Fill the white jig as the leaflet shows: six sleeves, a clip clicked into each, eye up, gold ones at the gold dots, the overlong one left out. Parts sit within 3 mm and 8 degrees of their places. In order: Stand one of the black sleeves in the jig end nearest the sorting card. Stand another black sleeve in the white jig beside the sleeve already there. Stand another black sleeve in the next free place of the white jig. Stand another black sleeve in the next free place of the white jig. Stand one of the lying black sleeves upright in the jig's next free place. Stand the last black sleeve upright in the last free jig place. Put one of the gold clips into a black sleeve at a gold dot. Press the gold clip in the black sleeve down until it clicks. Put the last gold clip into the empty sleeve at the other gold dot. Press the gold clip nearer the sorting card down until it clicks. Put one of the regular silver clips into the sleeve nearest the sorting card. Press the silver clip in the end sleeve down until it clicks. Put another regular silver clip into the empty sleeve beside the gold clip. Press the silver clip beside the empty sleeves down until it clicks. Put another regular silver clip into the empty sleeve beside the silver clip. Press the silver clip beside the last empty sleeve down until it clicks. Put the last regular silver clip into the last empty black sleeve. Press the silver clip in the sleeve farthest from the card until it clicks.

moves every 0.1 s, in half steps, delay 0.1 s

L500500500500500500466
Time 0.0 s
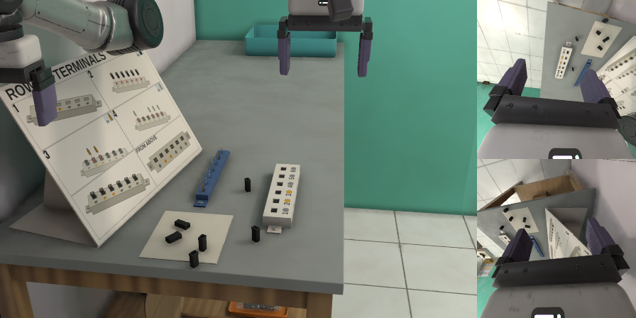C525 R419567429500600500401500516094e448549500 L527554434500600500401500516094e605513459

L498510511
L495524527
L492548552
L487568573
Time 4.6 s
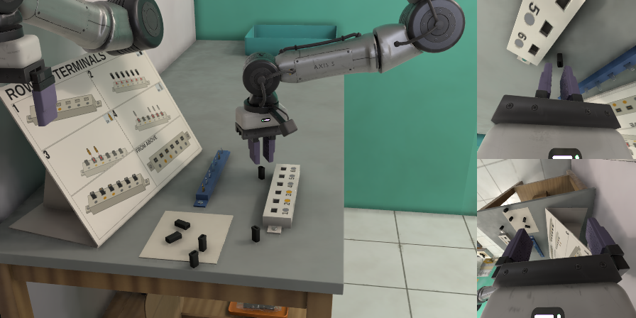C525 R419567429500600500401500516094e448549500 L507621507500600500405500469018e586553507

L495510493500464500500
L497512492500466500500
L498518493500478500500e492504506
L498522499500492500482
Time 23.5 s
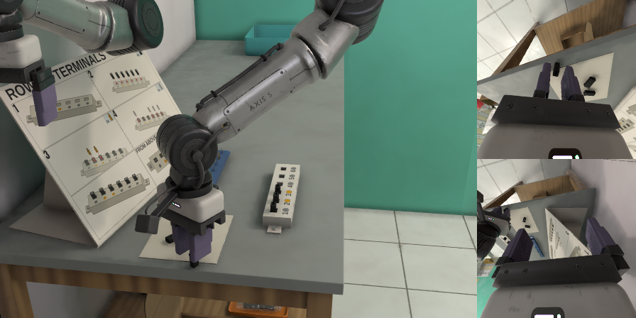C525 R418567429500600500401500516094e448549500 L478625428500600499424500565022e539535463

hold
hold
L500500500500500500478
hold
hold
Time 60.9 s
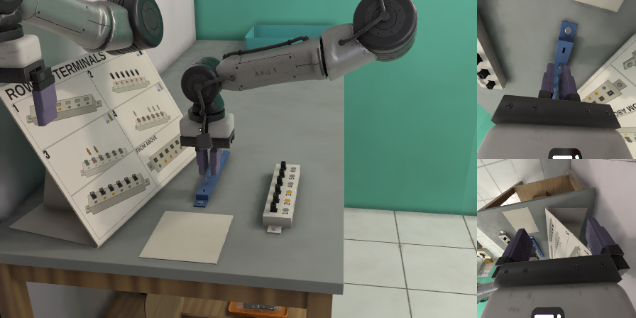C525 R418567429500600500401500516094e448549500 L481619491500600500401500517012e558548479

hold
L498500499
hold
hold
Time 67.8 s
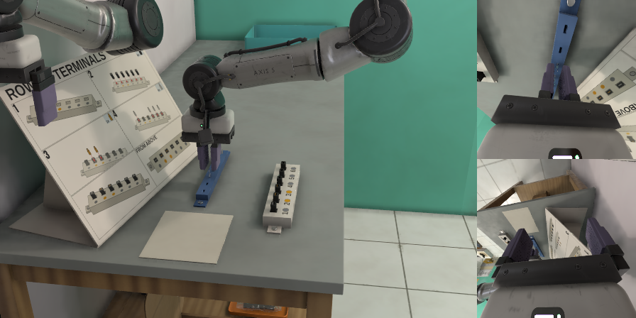C525 R419567429500600500401500516094e447549500 L481620499500600500401500517012e558550483

L500500500
hold
L500502500
L500506500
L500512500
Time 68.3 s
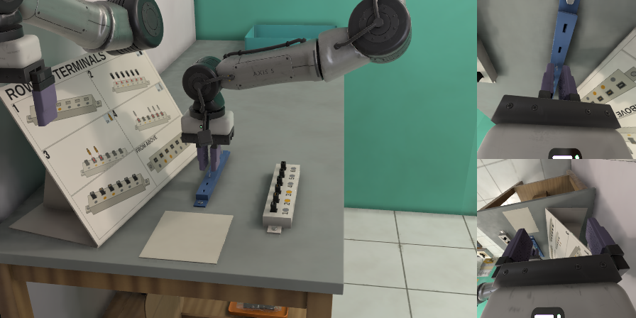C525 R419567429500600500401500516094e447549500 L481621499500600500401500517012e558550483

L500518500
L500522500
L500514500
L500506500
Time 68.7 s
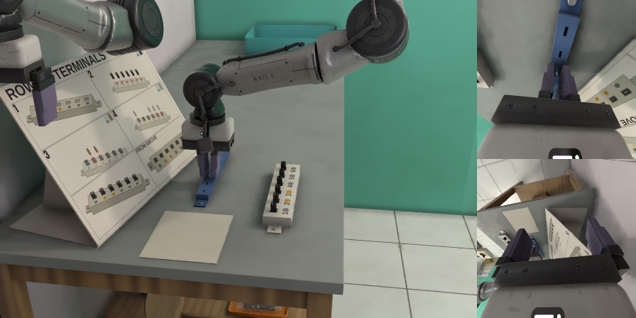C525 R419567429500600500401500516094e448549500 L481625499500600500401500517012e557551485

hold
L500500500500500500488
hold
hold
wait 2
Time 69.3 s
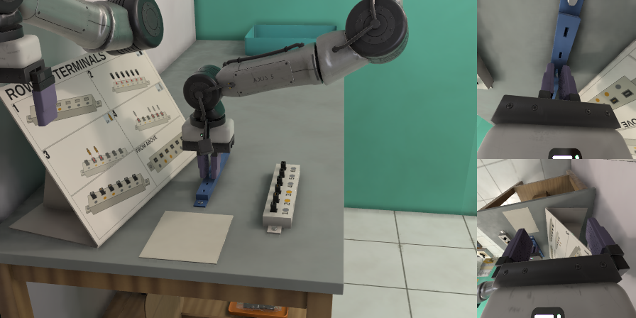C525 R419567429500600500401500516094e448549500 L481625499500600500401500517011e557551485

hold
hold
hold
L500492500
L500476500
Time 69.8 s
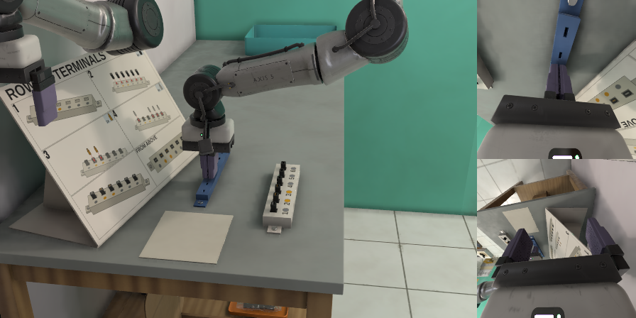C525 R419567429500600500401500516094e448549500 L481625499500600500401500517001e557551485

L510466495
L528464490
L554470483e554484475
L578476475e575478472
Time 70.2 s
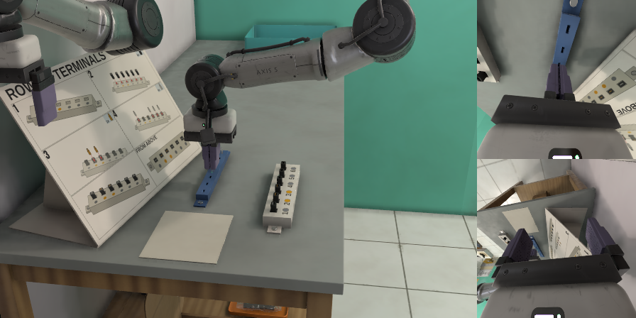C525 R418567429500600500401500516094e448549500 L485618497499600500401499517001e564549481

L594482468e590472475
L600488467e594468483
L593496469e586468490
L578502475e571472495
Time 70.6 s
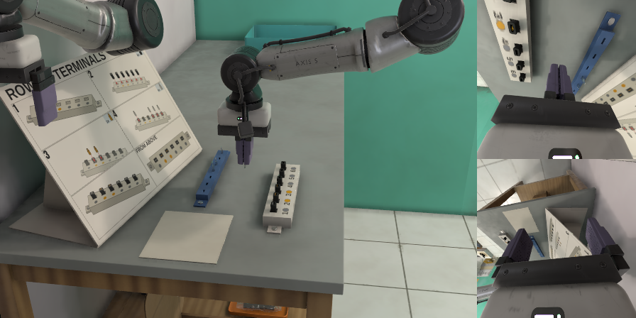C525 R419567429500600500401500516094e447549500 L502614492500600500401500517001e579544477

L558508482e549480498
L537512487
L518510494
hold
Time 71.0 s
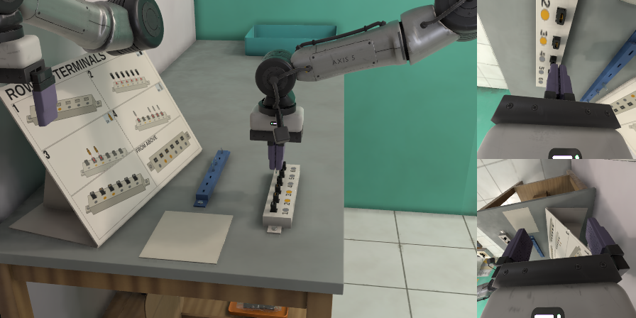C525 R419567429500600500401500516094e447549500 L515616487500600500401500517001e590540477

hold
L501500498
hold
L500502500
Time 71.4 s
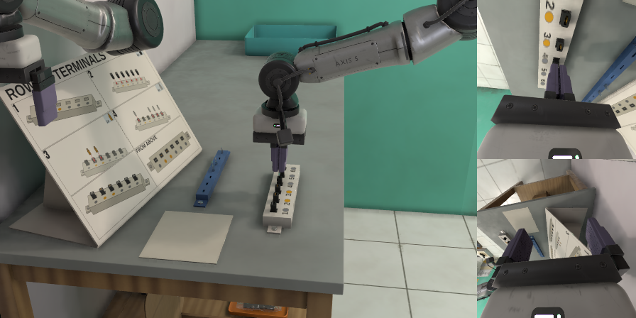C525 R419567429500600500401500516094e448549500 L516616487500600500401500517001e591539477

L500508500
L500510500
L500512500
L500512500
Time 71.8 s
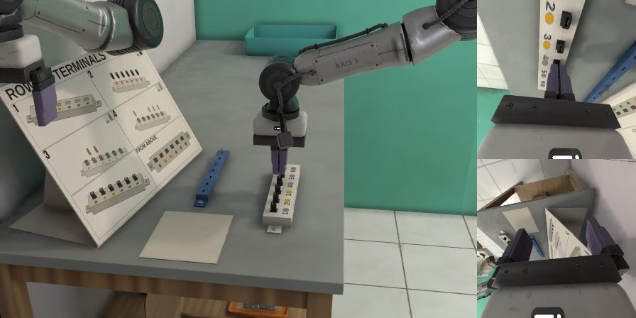C525 R419567429500600500401500516094e448549500 L516618487500600500401500517001e591540477

L499512502
L500510500
L500512500
hold
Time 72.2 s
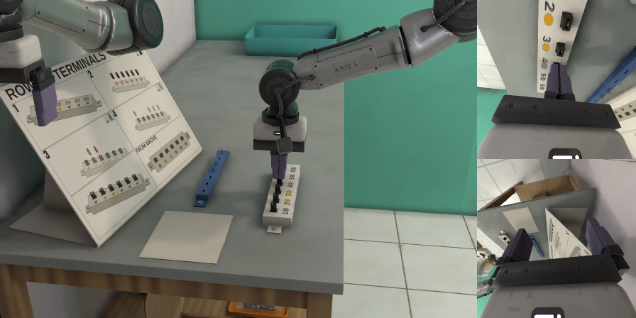C525 R418567429500600500401500516094e448549500 L516620487500600500401500517001e590540478

hold
hold
hold
hold
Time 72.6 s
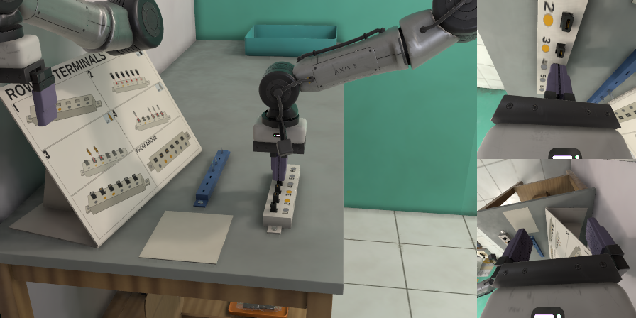C525 R419567429500600500401500516094e447549500 L516621487500600500401500517001e590541478

L500500500500500500511
hold
hold
hold
hold
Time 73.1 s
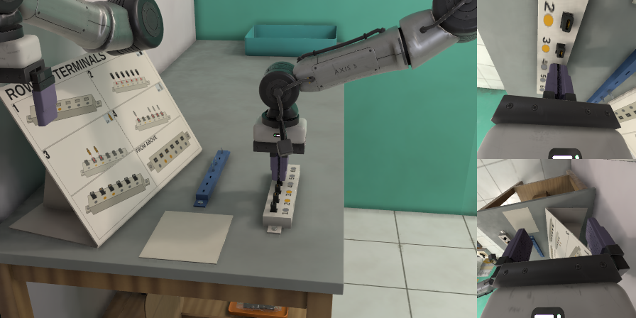C525 R419567429500600500401500516094e448549500 L516621487500600500401500517012e590541478

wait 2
L497498500
L494492500
L489492501
L485498503
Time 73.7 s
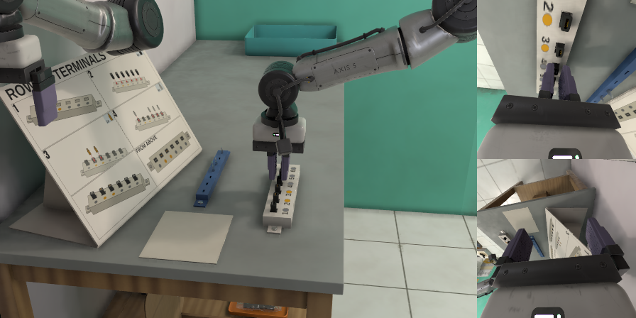C525 R419567429500600500401500516094e448549500 L515620487500600500401500517012e589541478

L487510502
L496520502
L500518500
hold
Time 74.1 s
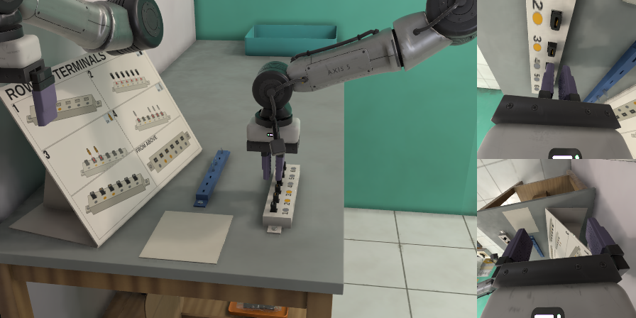C525 R419567429500600500401500516094e448549500 L513621487500600500401500517012e587542479

hold
hold
L503496503
L502478504e506492490
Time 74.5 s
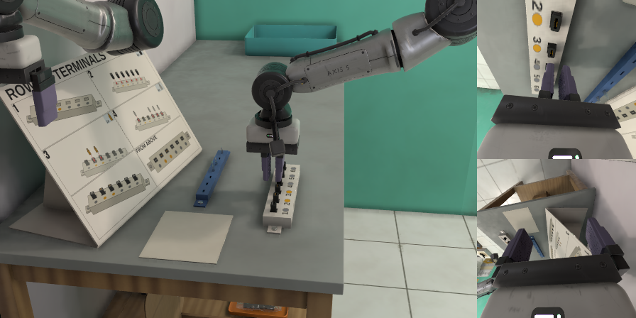C525 R419567429500600500401500516094e448549500 L513621487500600500401500517012e587542479

L489454509
L474440520
L445446548
L420462571e429532515
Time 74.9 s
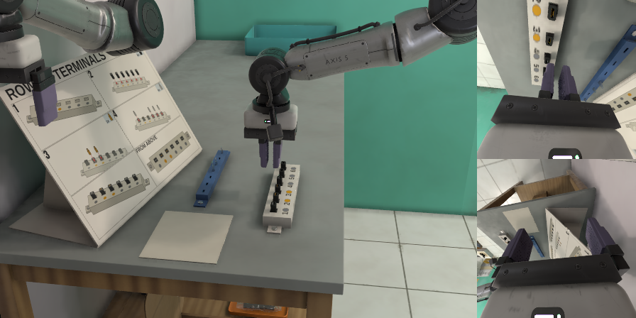C525 R419567428500600500401500516094e447549500 L511613489500600500401500517012e587541477

L407486583e407542528
L406510580e402542540
L423536571
L439552555
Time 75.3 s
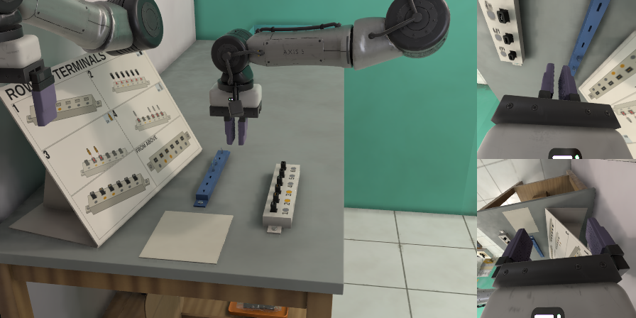C525 R418567429500600500401500516094e447549500 L493610505500600500401500517012e570549483

L463554534
L483542514
L497522503
L501508498
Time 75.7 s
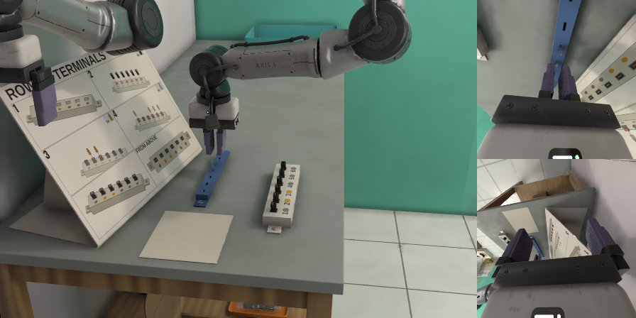C525 R418567429500600500401500516094e448549500 L483620514500600500401500517012e559553490

hold
hold
L500506500
L500512500
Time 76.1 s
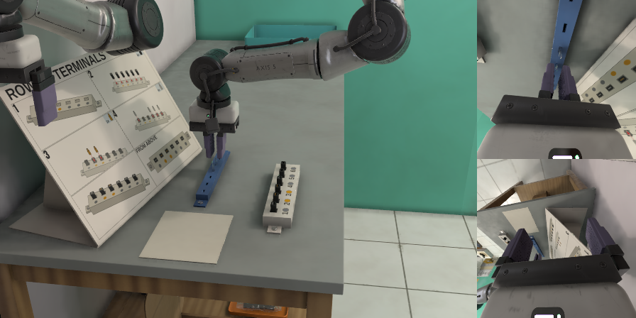C525 R419567429500600500401500516094e447549500 L484621514500600500401500517012e559554491

L500518500
L500522500
L500514500
hold
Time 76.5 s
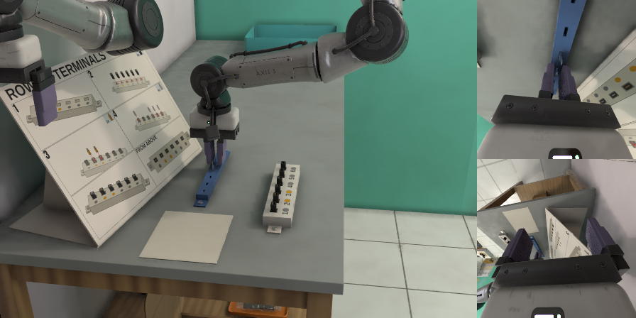C525 R419567429500600500401500516094e448549500 L484625513500600500401500517012e559554492

L500500500
L500500500500500500488
hold
hold
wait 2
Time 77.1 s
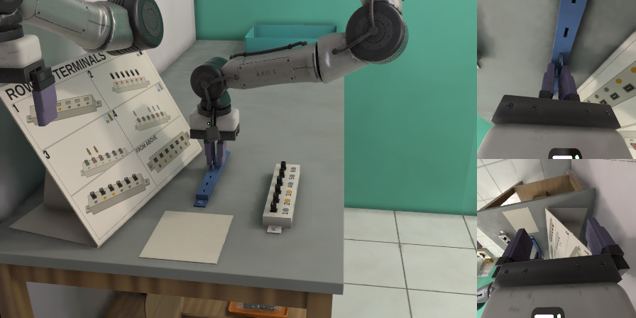C525 R419567429500600500401500516094e448549500 L484625513500600500401500517003e559554492

hold
L500492500e498496490
L500478500
L510466495
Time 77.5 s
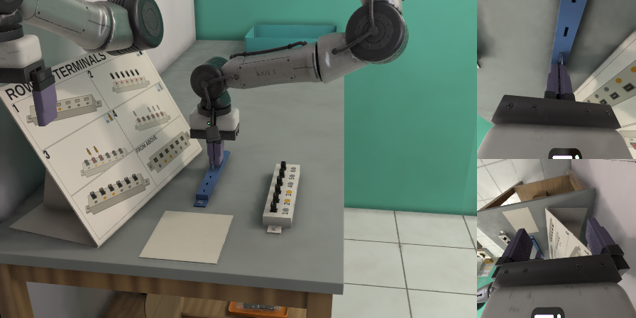C525 R419567429500600500401500516094e447549500 L484624514500600500401500517001e559553491

L529464485
L552468471
L576474458e575476465
L591482450e588468463
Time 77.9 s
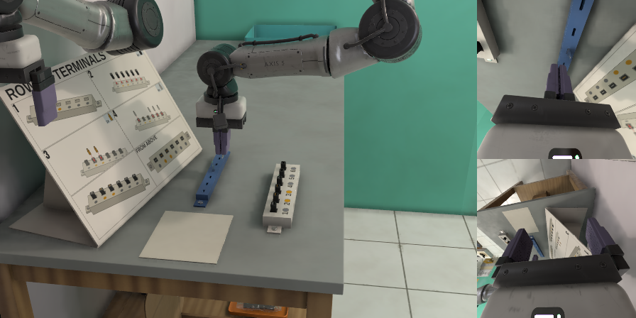C525 R418567429500600500401500516094e448549500 L489617511500600500401500517001e565552488

L596490448e593462469
L589496453e585462478
L576502458e570466484
L557506468
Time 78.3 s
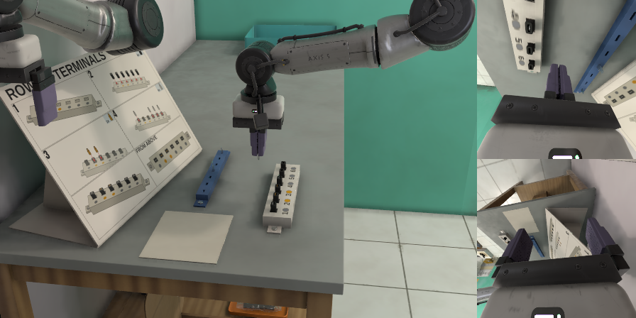C525 R419567429500600500401500516094e447549500 L510614499500600500401500517001e588543480

L535510480
L518512492
hold
L503502500
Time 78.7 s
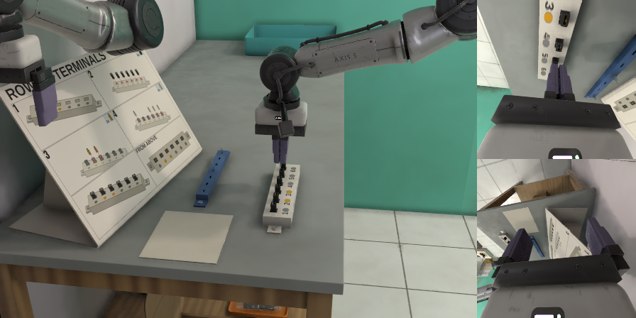C525 R419567429500600500401500516094e448549500 L517616495500600500401500517001e592541480

hold
hold
L500502500
L500506500
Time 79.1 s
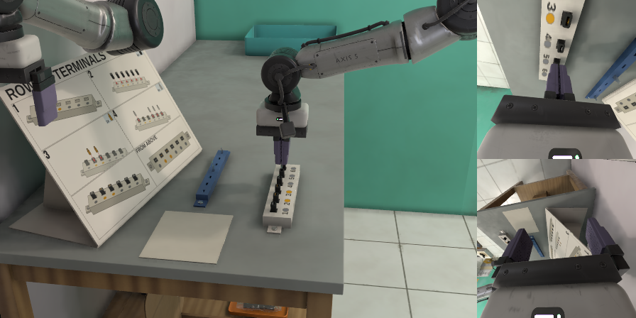C525 R419567429500600500401500516094e448549500 L517616495500600500401500517001e592541480

L500510500
L499512502
L500512500
L500512500
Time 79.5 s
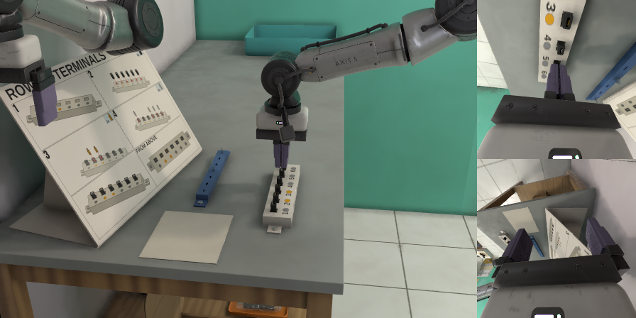C525 R419567429500600500401500516094e448549500 L517619495500600500401500517001e592541481

L500510500
L498510499
L498508499
hold
